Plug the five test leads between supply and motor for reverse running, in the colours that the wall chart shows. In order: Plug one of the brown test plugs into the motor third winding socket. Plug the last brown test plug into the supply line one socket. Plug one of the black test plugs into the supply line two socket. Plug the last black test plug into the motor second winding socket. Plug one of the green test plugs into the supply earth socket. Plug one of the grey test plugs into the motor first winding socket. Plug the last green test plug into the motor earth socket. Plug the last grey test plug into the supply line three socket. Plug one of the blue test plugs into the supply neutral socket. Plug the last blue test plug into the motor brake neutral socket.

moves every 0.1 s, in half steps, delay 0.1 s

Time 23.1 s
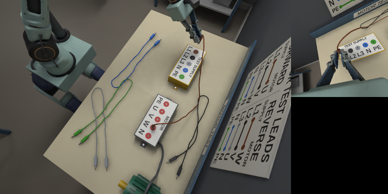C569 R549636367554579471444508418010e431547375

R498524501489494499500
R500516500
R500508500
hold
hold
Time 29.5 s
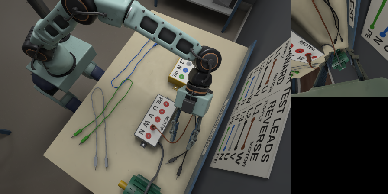C569 R525642259480569430585477453049e460570339

R499556475506490527500
R500538487502494514500
R503526495500496506500
hold
hold
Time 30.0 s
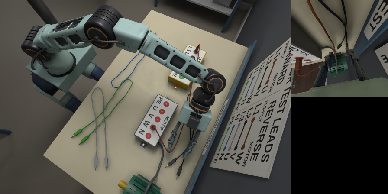C569 R524655253469567432591501459049e468585333

hold
R501500498
hold
hold
hold
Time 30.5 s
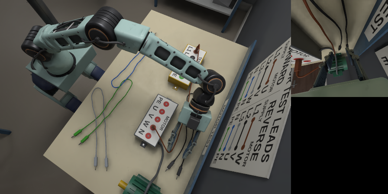C569 R524656253469566432591501459049e468585333

hold
hold
hold
hold
R502490499
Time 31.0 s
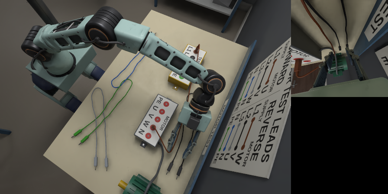C569 R524656253469566432591501459049e468585333

R501480496
R496474487499498498500
R491476478499498498496
R487486471501496498500
R488500466
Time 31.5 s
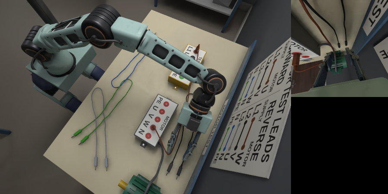C569 R523652251470567432592500460049e466582332

R490516467499496498500
R495528468
R498528471
R501524477499494498500
R504518478
